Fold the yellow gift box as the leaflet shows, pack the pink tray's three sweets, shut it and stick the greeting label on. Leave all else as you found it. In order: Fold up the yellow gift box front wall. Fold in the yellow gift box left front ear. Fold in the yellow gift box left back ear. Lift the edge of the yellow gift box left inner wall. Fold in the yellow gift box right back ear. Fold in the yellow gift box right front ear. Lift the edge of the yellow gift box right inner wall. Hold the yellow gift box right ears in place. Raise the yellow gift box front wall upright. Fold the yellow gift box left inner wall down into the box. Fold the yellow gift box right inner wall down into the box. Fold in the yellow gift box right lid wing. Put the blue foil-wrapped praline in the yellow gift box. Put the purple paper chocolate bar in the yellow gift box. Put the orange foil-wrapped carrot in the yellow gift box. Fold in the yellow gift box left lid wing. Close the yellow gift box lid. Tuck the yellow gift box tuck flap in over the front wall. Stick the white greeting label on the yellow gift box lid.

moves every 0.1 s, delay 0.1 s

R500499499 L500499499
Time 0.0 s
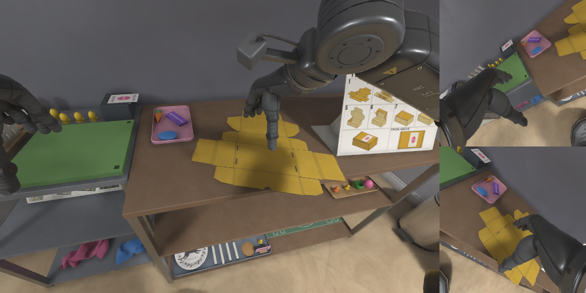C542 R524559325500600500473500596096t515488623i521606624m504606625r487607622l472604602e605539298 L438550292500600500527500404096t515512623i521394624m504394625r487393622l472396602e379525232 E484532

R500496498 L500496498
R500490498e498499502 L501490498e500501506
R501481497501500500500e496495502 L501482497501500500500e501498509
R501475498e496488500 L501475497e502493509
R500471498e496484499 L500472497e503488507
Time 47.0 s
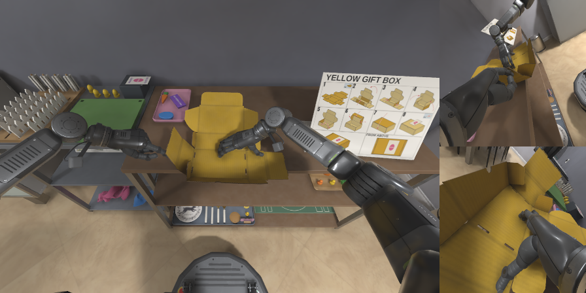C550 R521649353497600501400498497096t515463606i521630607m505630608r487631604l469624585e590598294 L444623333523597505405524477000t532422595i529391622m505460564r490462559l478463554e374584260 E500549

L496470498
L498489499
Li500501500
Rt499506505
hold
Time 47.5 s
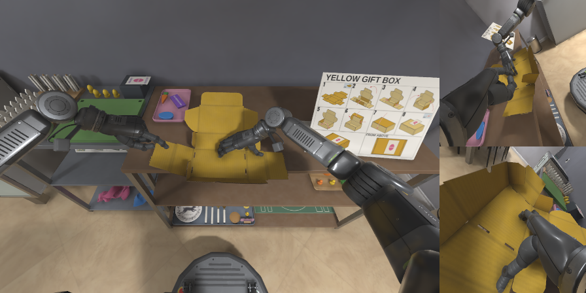C550 R521650353498600501400498497096t515464606i521630607m504630608r487631604l469624585e590598294 L444611332521598504404521479000t532422595i529390621m505460564r490462559l478463554e373581262 E500549

hold
Rt499506504
Rt499505504 L501500502
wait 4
Rt499505504 Lt500510511i498500501m500501507r500501502
Lt496535527i496503503m500497530r500503517l502504507
Lt490562530i494504503m499473553r498484551l501500532
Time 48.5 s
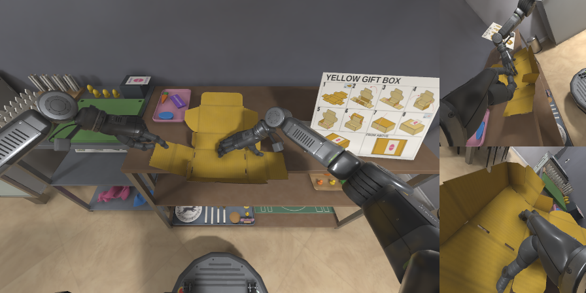C550 R521650353498600501400498497096t515464605i521630607m504630608r487631604l469624585e590598294 L444611332521598504404521479000t532423597i528390621m505460566r490463559l478463554e373581262 E500549

Rm500498503 Lt488568519i494505502m499441551r496453560l497472552
Lt487552505i496502501m499445530r497430541l492433539
Rt499504504m500499503 Lt491533497m500465508r499444513l493434515
Lt494518496m500482500l499464497
Lr501491498l500489496
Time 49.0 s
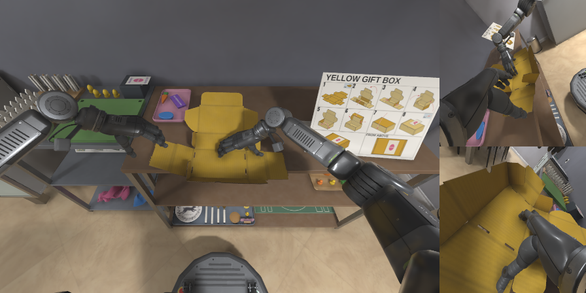C550 R521650353497600501400497497096t515463605i521630607m504630608r487631604l469624585e590598294 L444611332521598504404521479089t517503626i521394624m504404626r487402623l472409608e373581262 E500549

Ll500495497
hold
R502505498m500495503 L508500502500501501500t500492501i500503501m500504500r500503500l500501501
R503487498 L529502507499502505500t500486501i500509501m500509499r500509500l500507504
R505468499m501494502 L550504511499503508500t500485501i500511501m500511500r500512500l500508504
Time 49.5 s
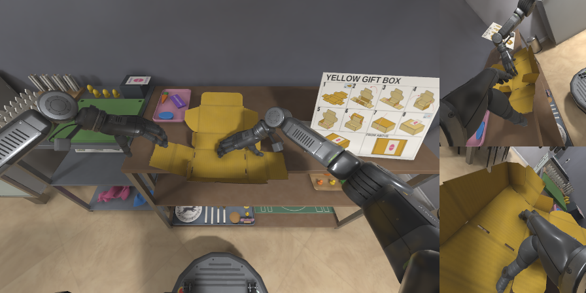C550 R521650353498600500400498496096t515463606i521630607m503633608r487631604l469624585e590598294 L445611332520598504404521480096t515510623i521395624m504395626r488394622l472396602e374581263 E500549

R511452500t500502501m501498500 L561504512499503509500t500494500i500512500m500512500r500512500l500507503
R518449498t501498498m500502498 L562504510499503509500t500496500i500504500m500506500r500505500l501507503
R524452495500502501500t501497497 L562505509499503509500i500504500m500505500r500505500e542503547
R530459492500505502500t501497498e529482491 L560508510499502508500t500494500i500501500m499500500
R538470487500509503500 L555517510499502506500t500499500i501500500m500501500r500501500
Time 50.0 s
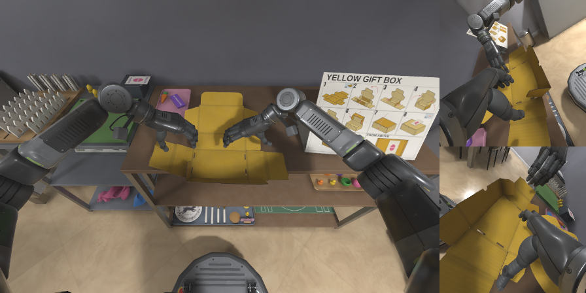C551 R527630351498600500400498497096t515465607i521630607m504629609r487631604l469624585e597591293 L471614337506600500401506484072t515496624i521408626m504409625r488408622l473408608e391586284 E500549

R544480483500513503500 L546522508500501504500t500499500i501500500r500501500
R547487480500516504500 L527515503t500501500i500502500m500502500
R541489481500515504500 L509505500t500501500
R524493488
L498500499500500499500i500501500
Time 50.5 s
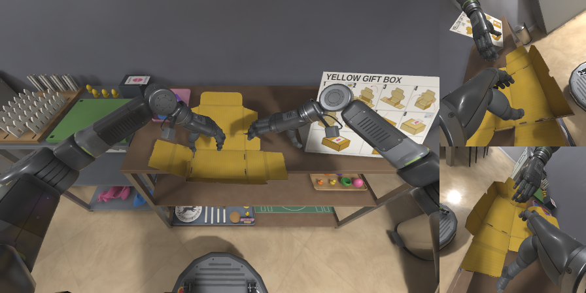C551 R547620344492600502402492519096t515464606i521630607m504630608r487631604l469624585e616586278 L489621341499600500401499486068t515494624i521411625m504411625r488411622l473409609e404588294 E500549

R499500500
hold
hold
L499498498
hold
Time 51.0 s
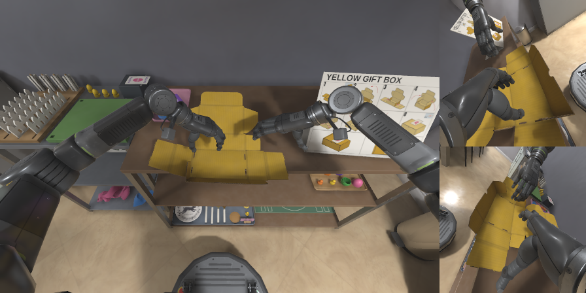C551 R550619343491600501402491520096t515464606i521630607m504630608r487631604l469624585e618586276 L489621341500600500401500486068t515494624i521412625m504412625r488411622l473409609e405589294 E500549

hold
hold
Rt501501501
Rt524516509i501503499m500503500r500501500
Rt554547508i503507496m500510500r499503499l499501499 L500499499
Rt564580492i505510493m500516498r498506499l496501499
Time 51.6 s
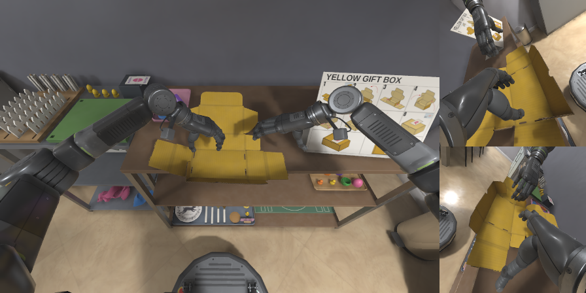C551 R550619343492600501402491520096t521467609i521631606m504631608r487631604l469624585e618586276 L489621341500600500401500486068t515494624i521412625m504412625r488411622l473409609e404588294 E500549

Rt540600470i505510492m500518494r496511495l493501499
Rt494596459m500510497r496510494l492500499
Rt475563471
Rt477529486m500501499r499500500
Rt489504503i501495505m500487511r500495505l498501498
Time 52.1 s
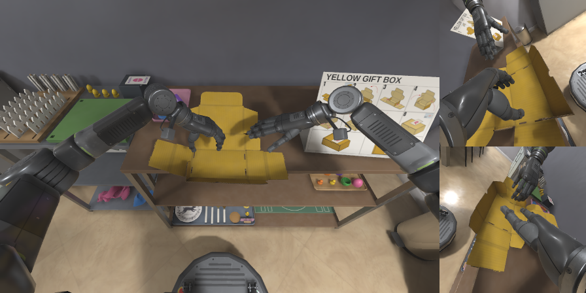C551 R550619343492600501402491520038t571594576i527644597m504651604r483644598l461623585e618586276 L489621341500600500401500486068t515494624i521412625m504412625r488411622l473409609e404589294 E500549

Rt492491513i502487513m501441522r502467520l500487511
Rt485484518i502473521m501398496r505415510l508445518
Rt476481515i502478516m501408452r507401466l516418490
Rt478488507i501487508m499450443r505433440l515433458
Rt486492504i500491504m500489465l511472453
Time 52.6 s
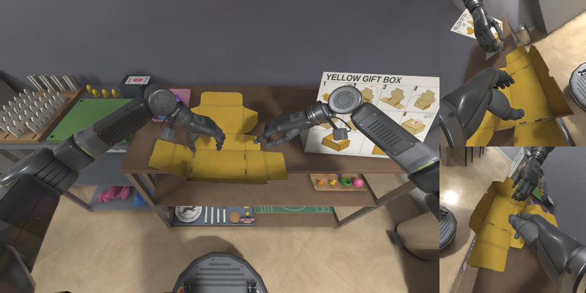C551 R550619343492600501402491520000t546586592i529620617m505550603r488558609l467565604e618586276 L489621341500600500401500486068t515494624i521412625m504412625r488411622l473409609e405589294 E500549

Rt495498499i499492503l504497476
Rt500497501m501500494r500501495
R501501500501501501500t500498500m500501495l500500498 L499506499
R507505505505503505500l501500498 L501527499
R513508510508505509500 L502546499
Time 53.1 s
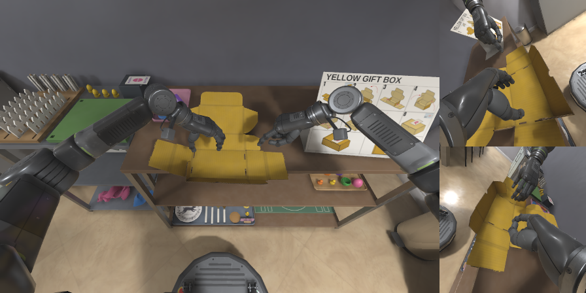C551 R550619343491600502403491521000t533579595i529610621m506540565r490538559l478537558e618586276 L489622341500600500401500486068t515494624i521412625m504412625r488411622l473409609e405589294 E500549

R516510512509506510500l501500498 L502553498
R516511513510506511500 L500548499
R515511512510505511500 L499538499
R514510511509505509500 L499526499
R509506506505503505500 L499513499
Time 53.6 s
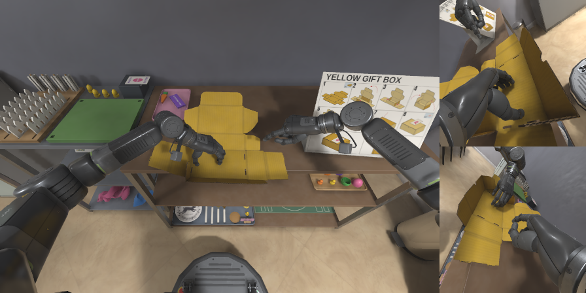C550 R556624350475595518408471526000t533578595i529610621m505540564r490538558l478537555e621591267 L489644341500600499401500486068t515495624i521412625m504412625r488411622l473409609e407598290 E500549

R503502503
Lm500498501
L497513499i500498500m500497501
Lt500498501
hold
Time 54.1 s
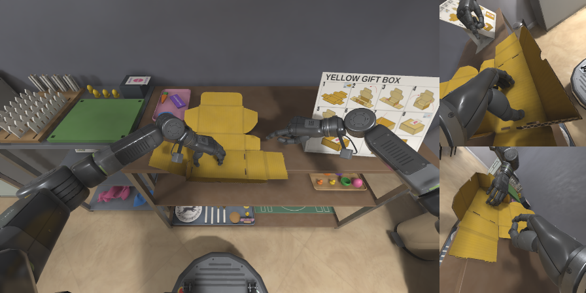C550 R559626352471593523410466527000t533578595i529610621m505540564r490538558l478537555e621593266 L490644342501600501401501486068t515496624i521413625m504413625r488411622l473409609e407599291 E500549

R499500501 Lt499497501i499497500m500496501
R498500503 Lt499497500
hold
R498500503 Lt499497500m500495501
Li499497500
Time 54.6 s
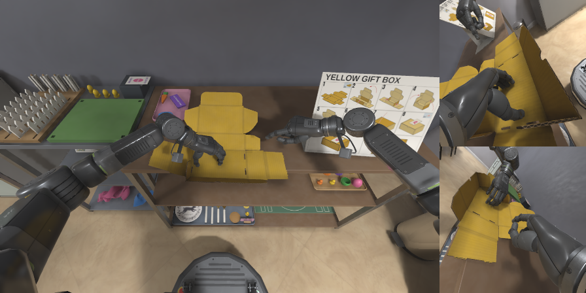C550 R558626353472593523410466527000t533578595i529610621m505540564r490538558l478537555e621593267 L490644342501600501401501486068t515496624i521413625m504413625r488411622l473409609e407599291 E500549

Lt499497500
Li499497500m500495501
R502507507502501502500
R508523520504503505500 Lt499496501i499496500
R512537530506505508500 Lm500495502
R513543535507505509500
